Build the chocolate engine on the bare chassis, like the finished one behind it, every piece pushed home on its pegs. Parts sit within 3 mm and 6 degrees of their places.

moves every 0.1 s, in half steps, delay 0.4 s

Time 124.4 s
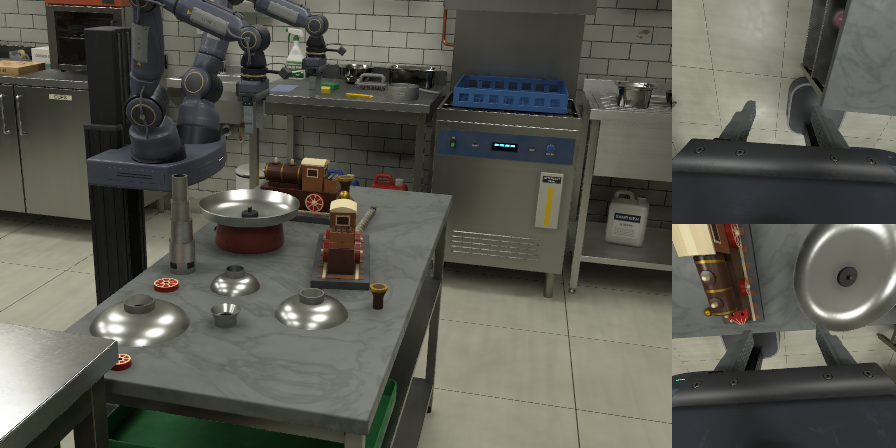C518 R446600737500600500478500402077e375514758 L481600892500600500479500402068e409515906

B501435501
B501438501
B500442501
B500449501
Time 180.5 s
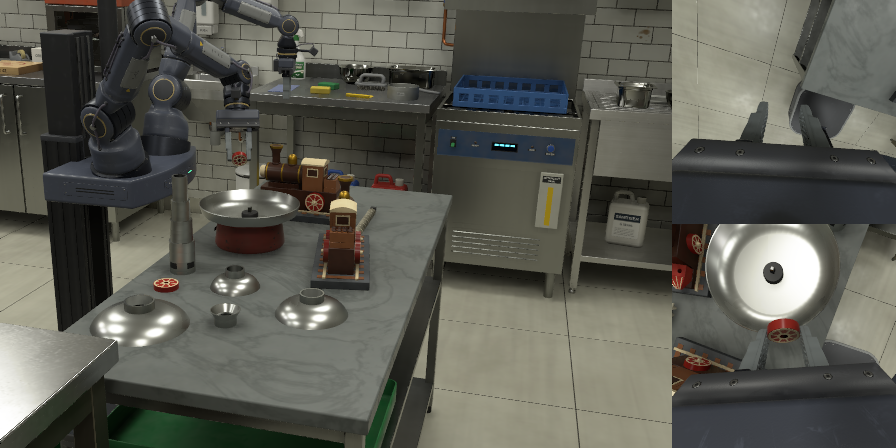C518 R438618734508588453402499481038e389530705 L460600884500600500497500400038e385515871

hold
hold
hold
hold
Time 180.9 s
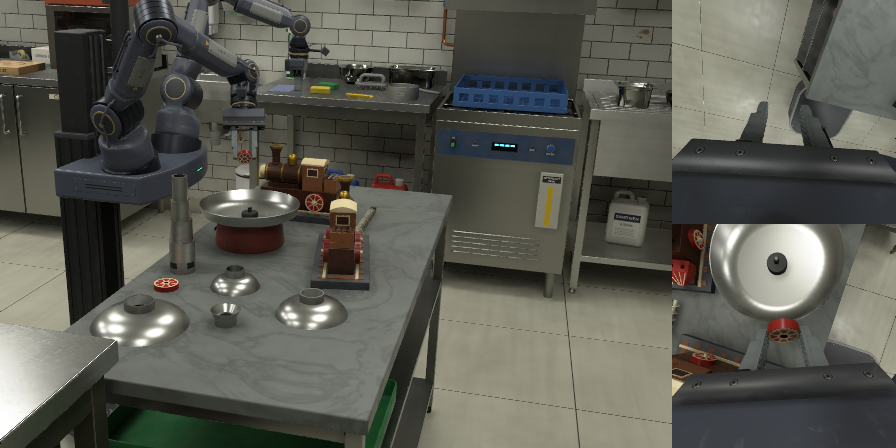C518 R440618738507588453401499485038e391530712 L468600887500600500493500400038e394515878

R502484508497502499500
R507468519495504498500
R524460546490508498500 L497498499
R538460570488512499500
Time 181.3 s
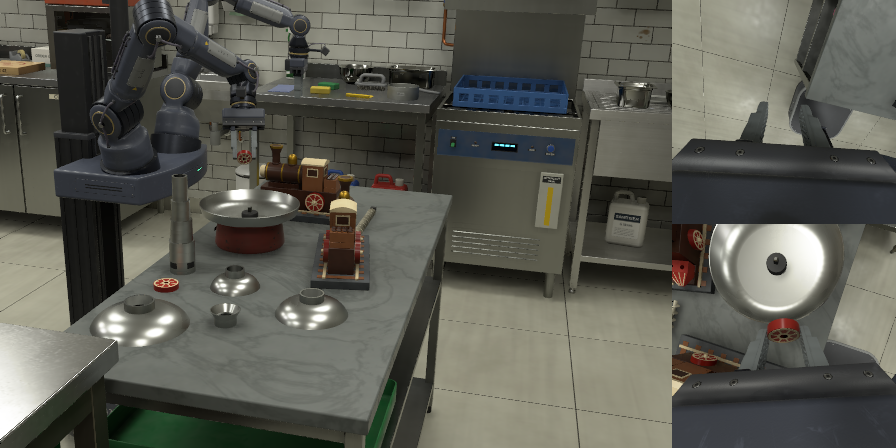C518 R440618738507588453401499485038e391530712 L468600887500600500493500400038e394515878

R546466591487512500500
R549472596486510498500e575516599
R551476600486510498500e555504627
R551478600486512498500e537498645
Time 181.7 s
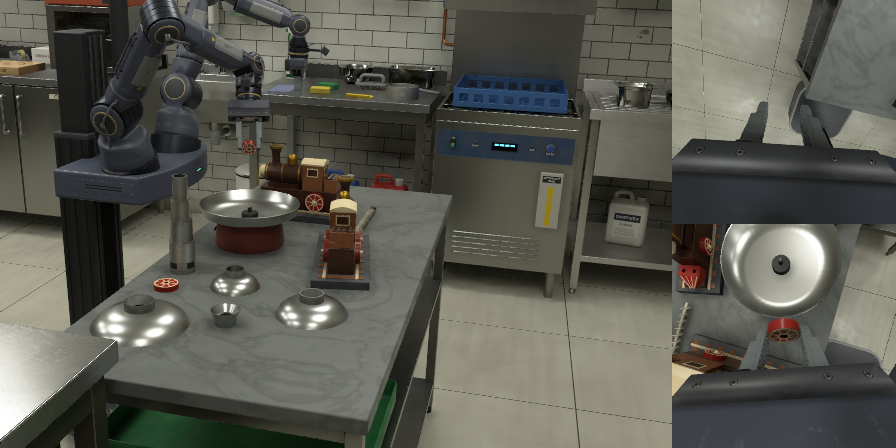C518 R444612745505586449401500489038e394530717 L468600887500600500493500400038e395515878

R548488599486512498500e527510650
R549504596486512498500e523528656
R541538580484512499500e523550647
R532570562482514500500e527572632
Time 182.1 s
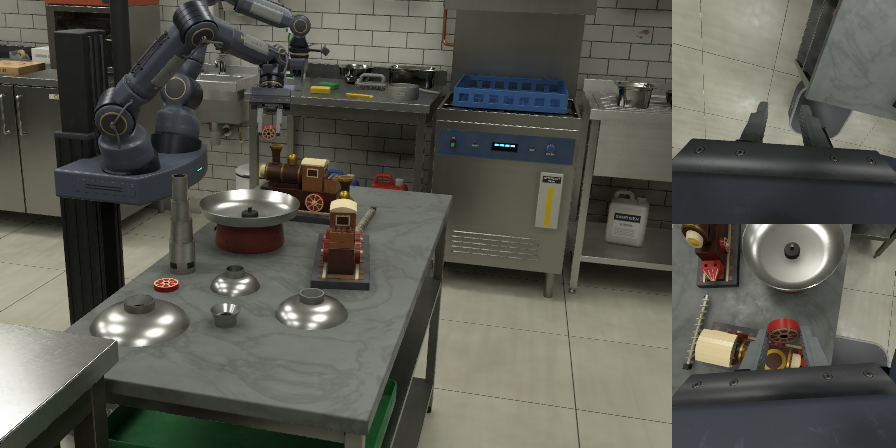C518 R455606766500580440400499498038e410533738 L468600887500600500493500400038e394515878

R517596534482512500500e531582592
R505608513485512501500
R497614499487512500500
R496614496489510501500
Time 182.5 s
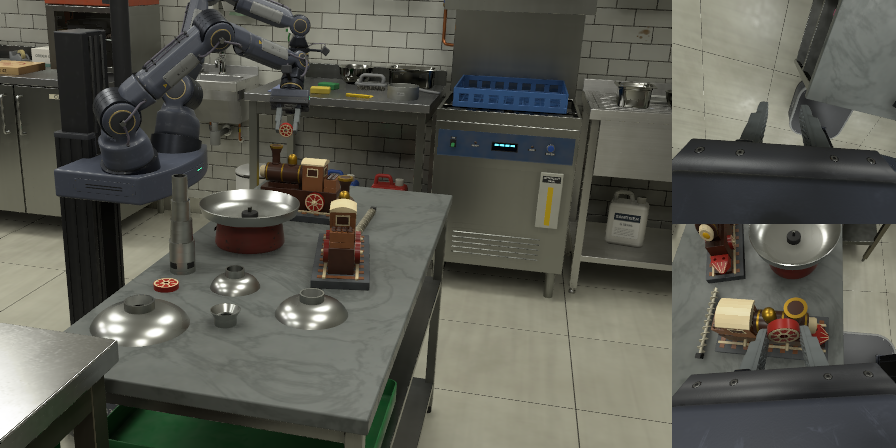C518 R465611785493572431400499509038e416539771 L468600887500600500493500400038e394515878

R496608496489510501500
R495598494489508501500
R493576490494506501500
R493548486498502501500
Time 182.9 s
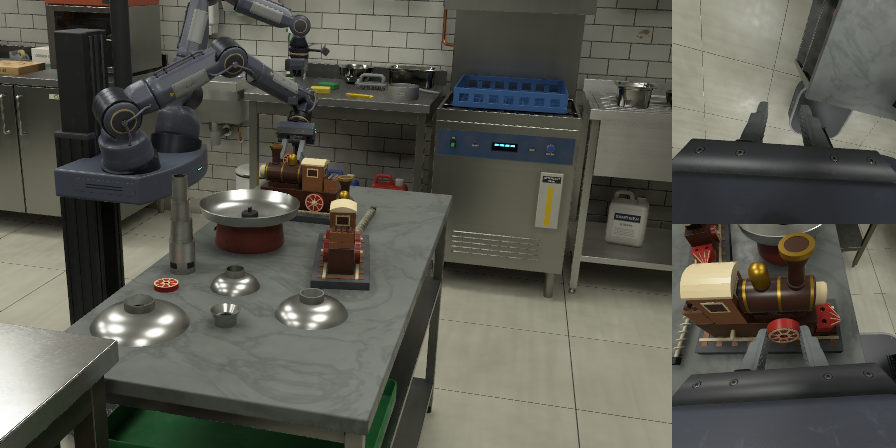C518 R467634788486563423402500518038e422558787 L468600887500600500493500400038e394514878

R496522488
R497506495
hold
hold
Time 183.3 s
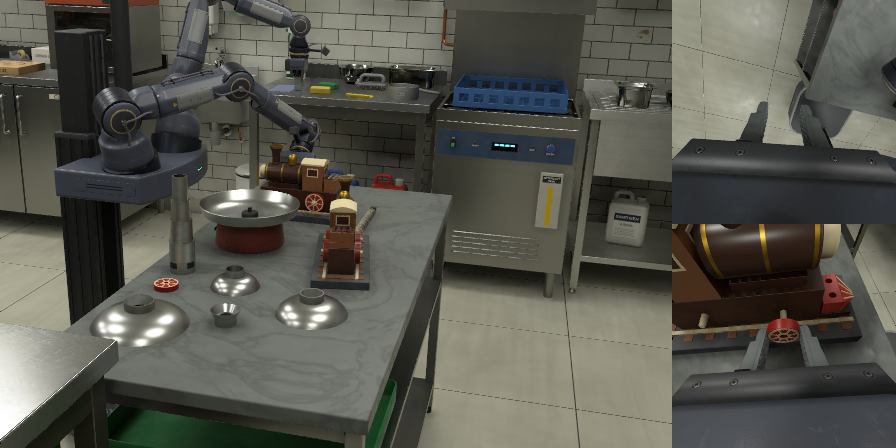C518 R466653787481557420403500524038e426575792 L468600887500600500493500400038e394514878

R497498495
R495498491e506500490
R495498485
R495498485
R495498489
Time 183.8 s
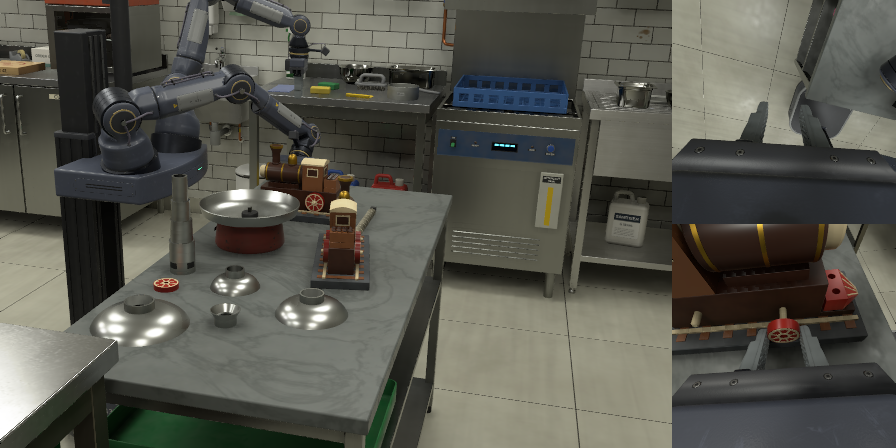C518 R466655786481557420403500523038e427577792 L468600887500600500493500400038e394514878

hold
hold
hold
R495498491
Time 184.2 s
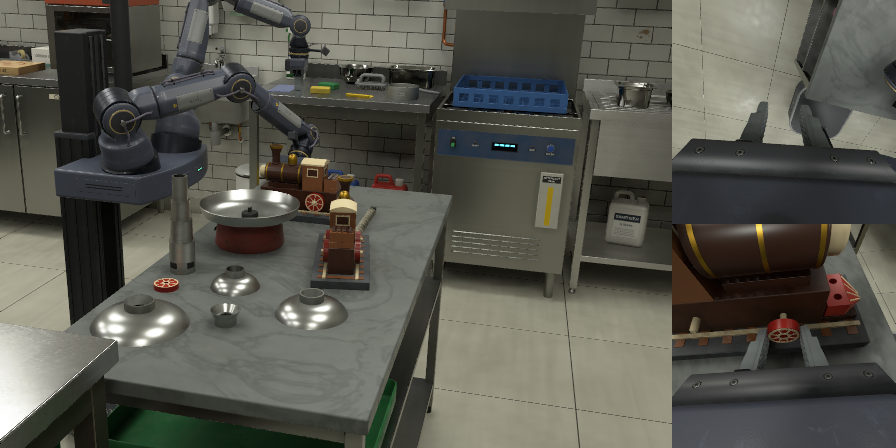C518 R465655784481557420403500523038e428575790 L468600887500600500493500400038e394514878

R495498485
R495498480
R493500481500500500514
hold
R498498496
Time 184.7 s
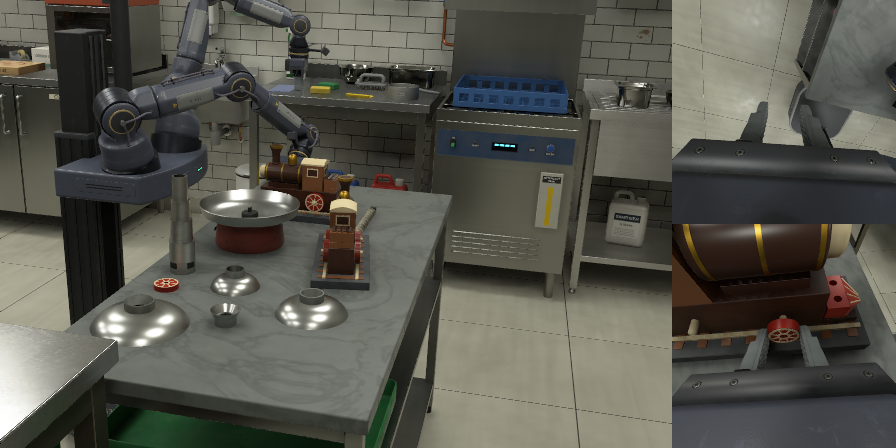C518 R465655783481557420403500523038e428574789 L468600887500600500493500400038e394514878

hold
hold
hold
hold
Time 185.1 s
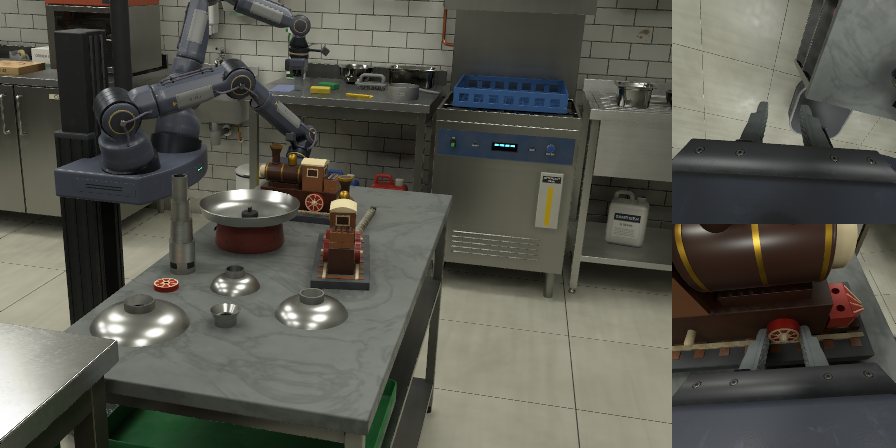C518 R464655780481557420403500523038e428572787 L468600887500600500493500400038e394514878

hold
hold
hold
R500484513
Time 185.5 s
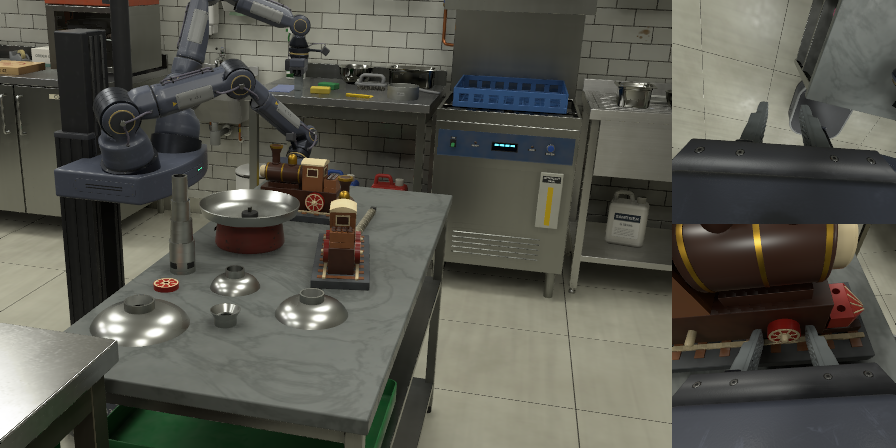C518 R464655779481557420403500523052e428572787 L468600887500600500493500400038e394514878

R504466525500500500524
R504434521
R500404509e475442508
R499382503e462424513
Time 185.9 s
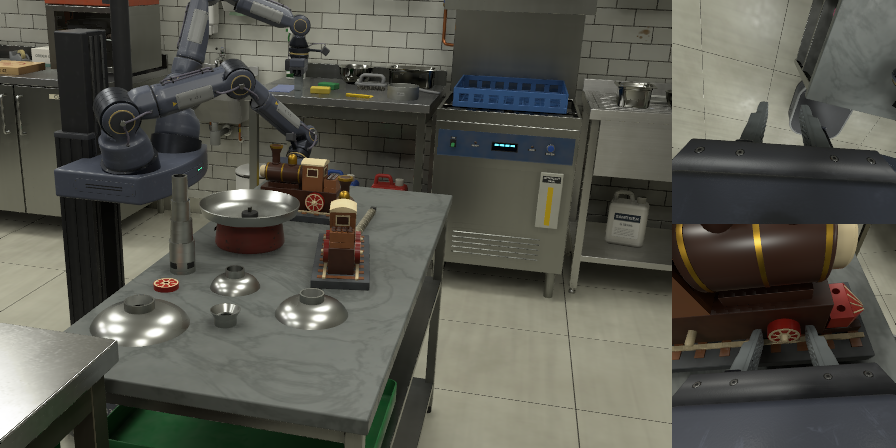C518 R464655779481557420403500523052e428572787 L468600887500600500493500400038e394514878

R497376499e462426508
R495374494502502499500
R493378486504504498500e463432489
R485386465510510497500e460424471
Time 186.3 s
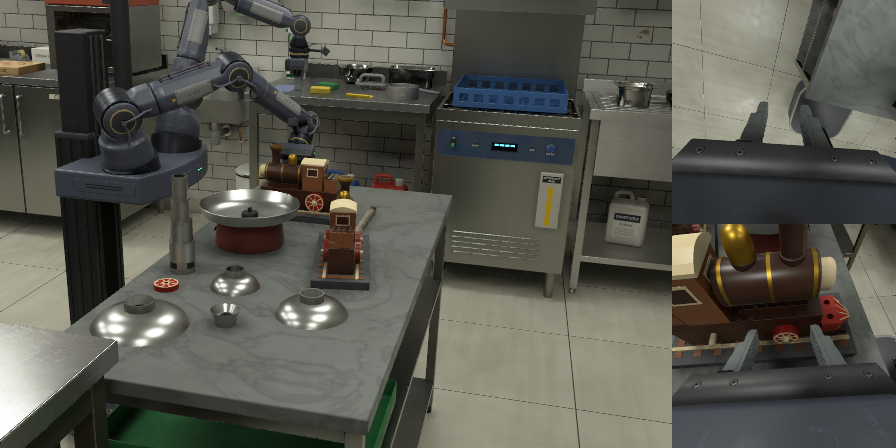C518 R465642784481557420403500523070e425565789 L468600887500600500493500400038e394515878

R474404444518514495500
R465432417527520491500
R457462403534526487500
R455482397535528485500
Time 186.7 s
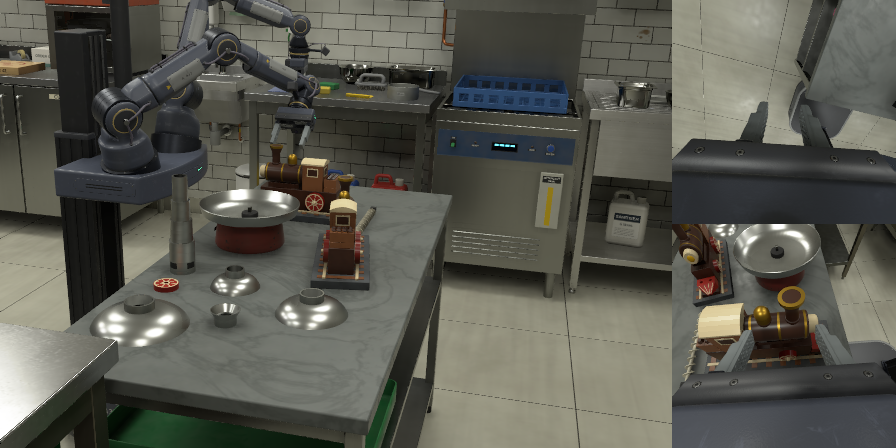C518 R465615783480559422403500524076e416549789 L468600887500600500493500400038e394515878

R454492396534528483500
R455496393535530480500
R456496392534530478500
R458494391533528477500
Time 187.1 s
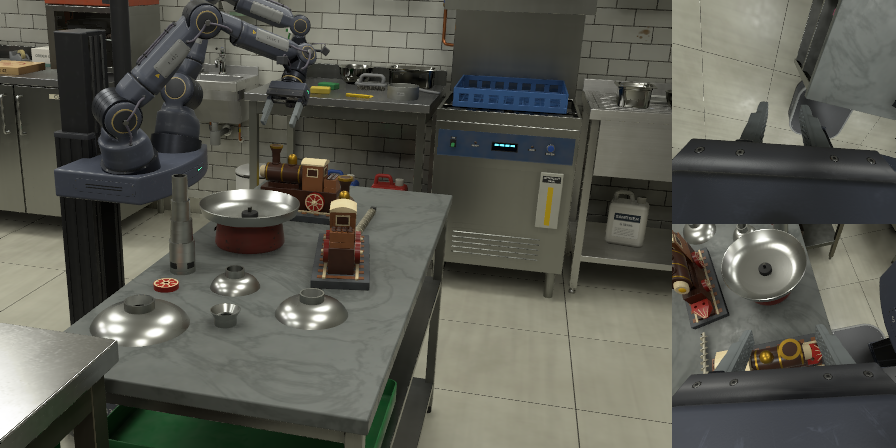C518 R458600766474574438408500538076e407530771 L468600887500600500493500400038e394514878

R458492391530528476500
R460492390529528474500
R460492390528528472500
R461492392526528471500
